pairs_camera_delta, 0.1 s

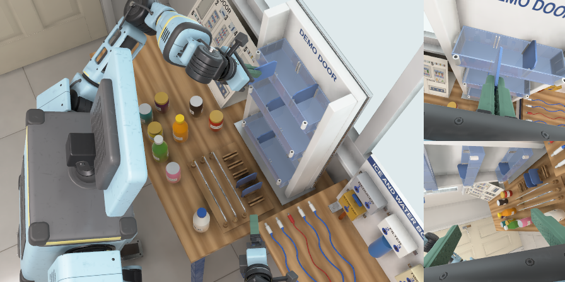R 116 252 1316, 2 -60 80, 12 80 60, 110. L 116 -185 1316, 65 -2 76, 45 81 -37, 3. Base. Camera 1712, 4 -43 -90

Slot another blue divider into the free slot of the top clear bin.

R: position x=+0 y=+0 z=+0 | L: position x=+35 y=-24 z=-4 rotation rx=+0.1 ry=+0.5 rz=-0.1 grip=-3 | base forward=+0 left=+0 turn_left=+0.0
